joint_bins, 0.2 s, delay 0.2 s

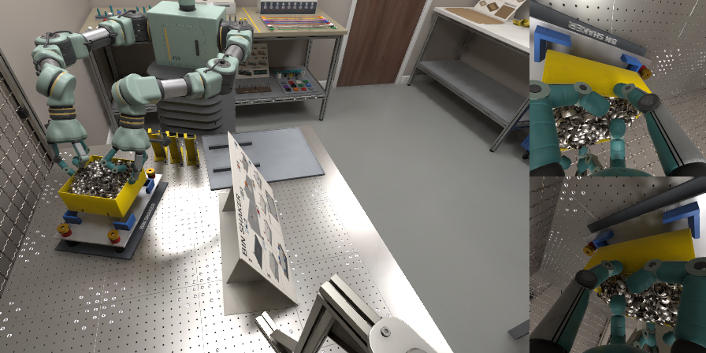R joints 93 22 -89 63 -125 84 74, 727 -145 169, 42 9 -90, -53 83 -17, 10, tips 0 -1 147, 17 10 108, -16 10 108. L joints 90 4 -79 51 -140 93 74, 728 23 171, 42 -6 -91, 52 83 18, 11, tips 0 2 148, 17 -9 108, -16 -10 108. Torso joints 326. Base. Camera 1279 432 767, -72 -4 -69, -12 99 6

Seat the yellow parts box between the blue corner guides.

124 128 128 128 127 124 130 45 128 128 128 128 128 128 128 128 128 124 129 128 130 127 125 131 47 128 128 128 128 128 128 128 128 128 128 128 128 128
